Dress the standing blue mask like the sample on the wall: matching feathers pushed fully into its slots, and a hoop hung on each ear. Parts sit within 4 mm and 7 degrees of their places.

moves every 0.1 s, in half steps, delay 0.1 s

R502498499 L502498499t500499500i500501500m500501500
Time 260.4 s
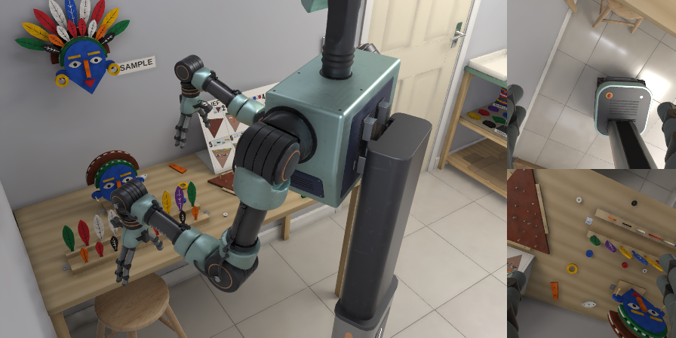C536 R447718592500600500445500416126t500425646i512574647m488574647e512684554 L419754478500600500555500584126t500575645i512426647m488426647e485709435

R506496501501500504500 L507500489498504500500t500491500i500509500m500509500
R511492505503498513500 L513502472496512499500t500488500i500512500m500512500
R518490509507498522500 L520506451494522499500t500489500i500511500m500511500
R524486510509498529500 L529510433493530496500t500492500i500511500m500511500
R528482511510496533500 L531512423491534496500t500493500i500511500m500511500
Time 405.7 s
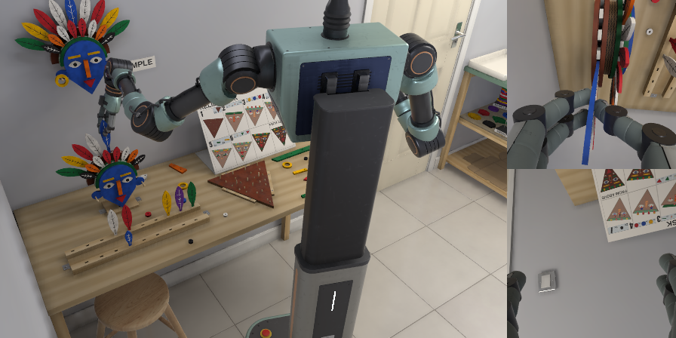C536 R579695663465561571407488464126t500425646i512574647m488574647e632705565 L367725606467594488551507414000t500509644i512494646m488493646e425679543

L503502497
L502506499
L502506499
hold
hold
L500492498
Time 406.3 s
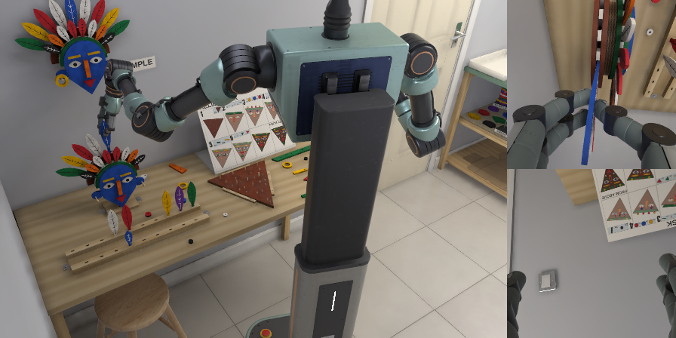C536 R579695663465561571407488464126t500425646i512574647m488574647e632705565 L367726605467594488551507414000t500509644i512494646m488493646e425679543

L500484498
L500484498
L503490497
hold
hold
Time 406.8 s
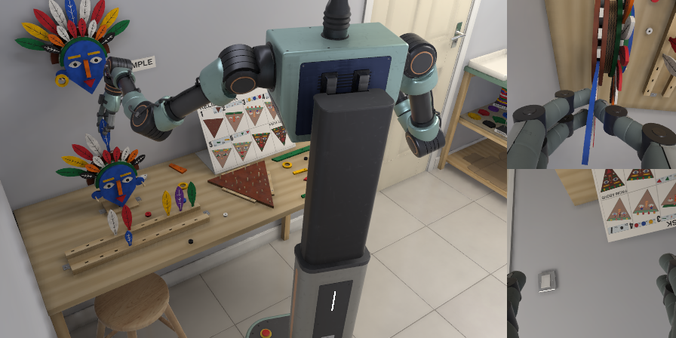C536 R579695663465561571407488464126t500425646i512574647m488574647e632705565 L367724605467594488551507414000t500509644i512494646m488493646e424678543

L502500499
hold
L502502500
L502502499
L502504499
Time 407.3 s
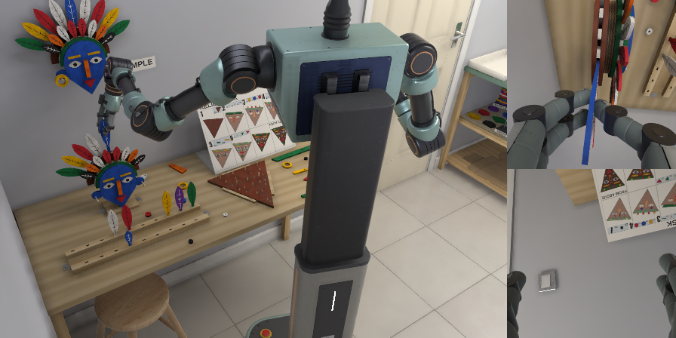C536 R579695663465561571407488464126t500425646i512574647m488574647e632705565 L367724606467594488551507414000t500509644i512494646m488493646e425679543

L503504497
L503506497
L500506498
hold
L502502499
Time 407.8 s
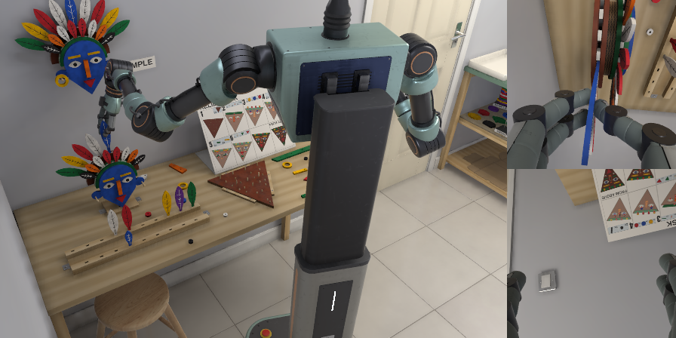C536 R579695663465561571407488464126t500425646i512574647m488574647e632705565 L367726606467594488551507414000t500509644i512494646m488493646e425679543

hold
hold
L503494497
L503488497
L500490498
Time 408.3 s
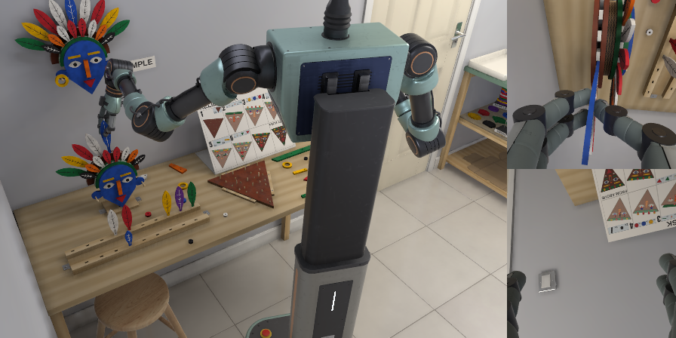C536 R579695663465561571407488464126t500425646i512574647m488574647e632705565 L367725606467594488551507414000t500509644i512494646m488493646e425679543

hold
L502500499
L502502499
L502504499
L502506499
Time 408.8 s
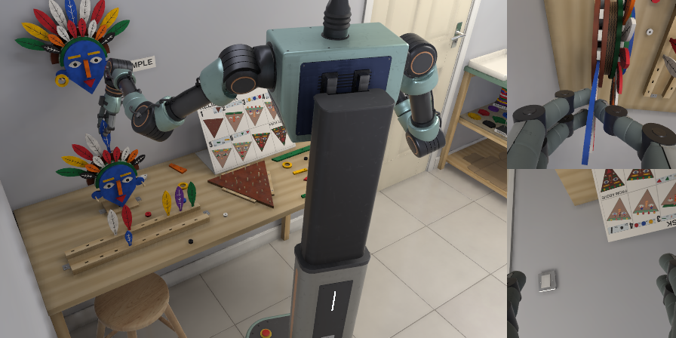C536 R579695663465561571407488464126t500425646i512574647m488574647e632705565 L367725606467594488551507414000t500509644i512494646m488493646e425679543

hold
hold
hold
L503510497
L503522495502500500500
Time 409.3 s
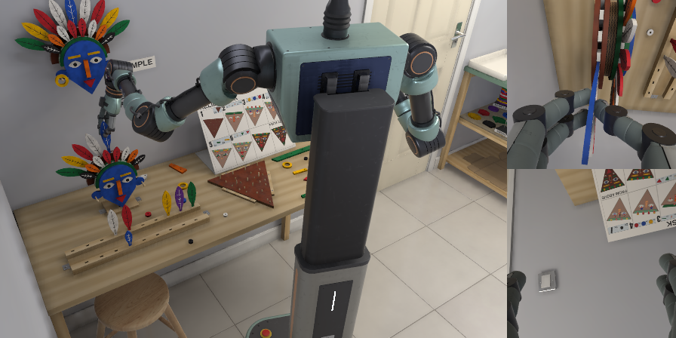C536 R579695663465561571407488464126t500425646i512574647m488574647e632705565 L367727606467594488551507414000t500509644i512494646m488493646e426680543

L503524495504500501500
L503518497
L503508497
hold
hold
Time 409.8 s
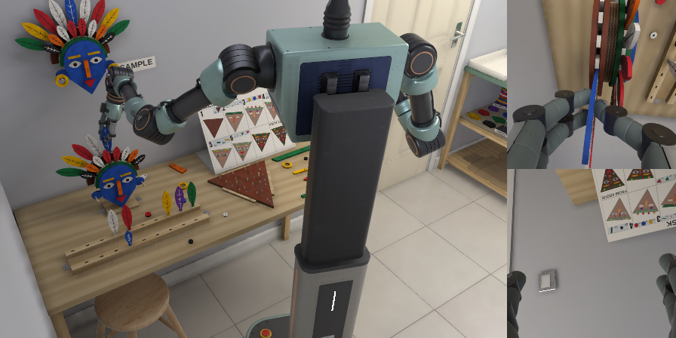C536 R579695663465561571407488464126t500425646i512574647m488574647e632705565 L367731605466594490551509414000t500509644i512494646m488493646e426681542

L502500499
Lt500486493i500513494m500512494
L502498499t500495498i500504498m500504498
Lt500501500i500499500m500499500
L502496499t500502500i500498500m500498500
Lt500503500i500497500m500497500
L500496498t500504500i500496500m500496500
L500490498t500510500i500490500m500490500
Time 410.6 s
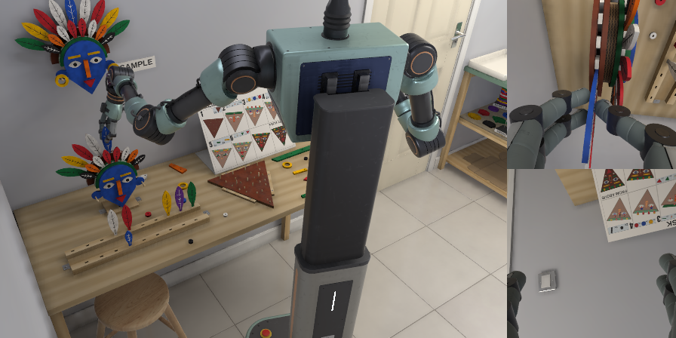C536 R579695663465561571407488464126t500425646i512574647m488574647e632705565 L367731605467594490551509414005t500512645i512490647m488490646e426681542

L502470499t500507500
L505446497
L510426492t500501501
L517422488t500501501
L533442475498500500500
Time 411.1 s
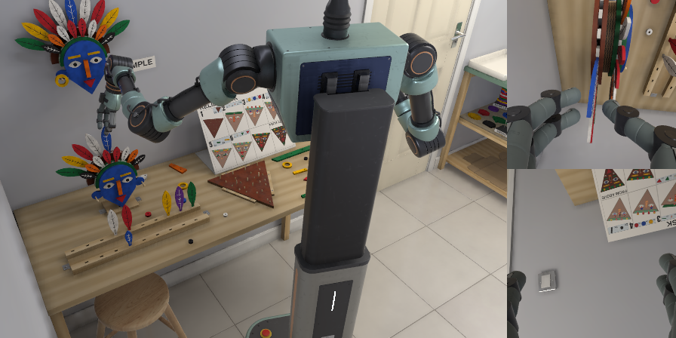C536 R579695663465561571407488464126t500425646i512574647m488574647e632705565 L368720605466594490550509414021t500520645i512481647m488481646e424678540

L545476459494498499500
L551516442493498496500
L552546430493498496500
L545568424493498496500
L535576422493496494500
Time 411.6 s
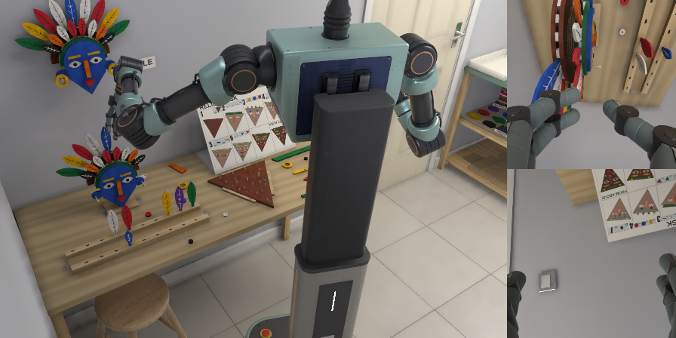C536 R579695663465561571407488464126t500425646i512574647m488574647e632705565 L381723590468593484552503414022t500520646i512481647m488481646e418672521

L526580426495496495500
L519582429497498497500
L511586431497500497500
L504588431497500497500
L498590434
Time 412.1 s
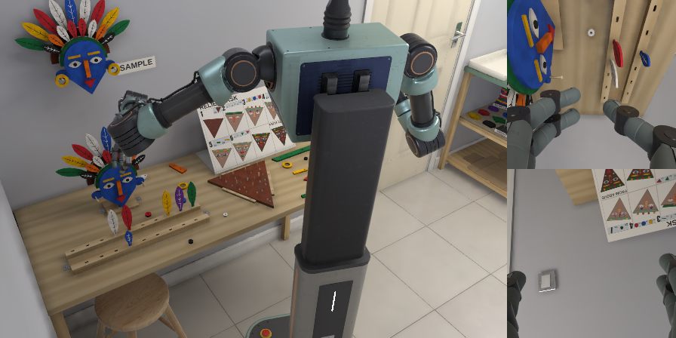C536 R579695663465561571407488464126t500425646i512574647m488574647e632705565 L385746571471594480553498415022t500520646i512481647m488481646e419669508

L490590438
L484592440
L478592447502500499500
L475584457
L475572467504500501500
